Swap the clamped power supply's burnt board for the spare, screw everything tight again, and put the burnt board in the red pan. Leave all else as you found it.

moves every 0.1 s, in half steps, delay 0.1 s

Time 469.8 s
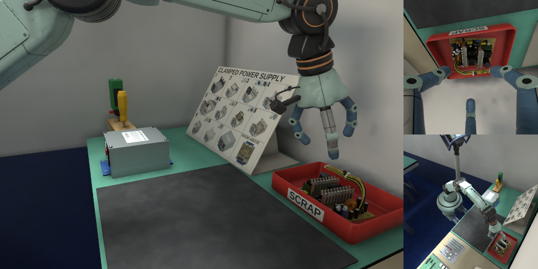C518 R562542375535593511519482596075t500454646i539522646m460523646e455475354

R461478482
R483490492
hold
hold
hold
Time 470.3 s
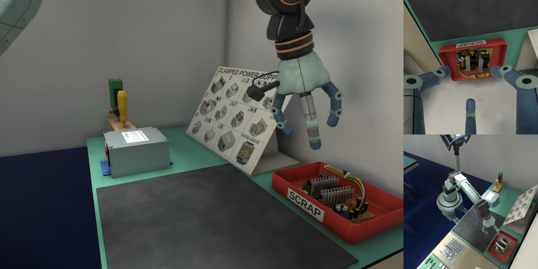C518 R553537370534593510519482596075t500454646i539522646m460523646e447466352

hold
R500500500
hold
hold
hold
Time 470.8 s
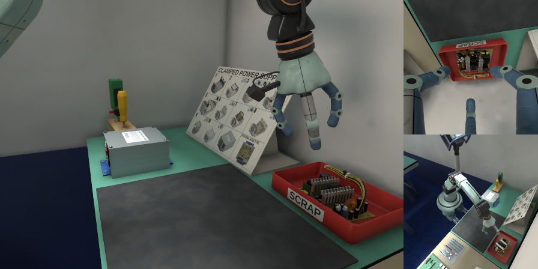C518 R553537370534593510520482596075t500454646i539522646m460523646e447466352

hold
hold
hold
hold
hold
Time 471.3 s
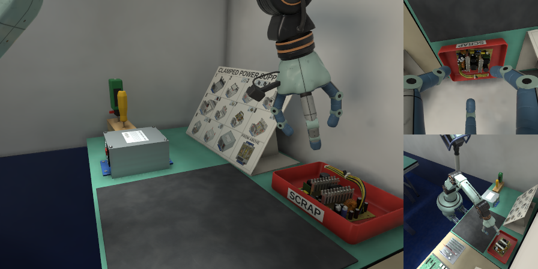C518 R553537370534594510520482596075t500454646i539522646m460523646e447466352

done
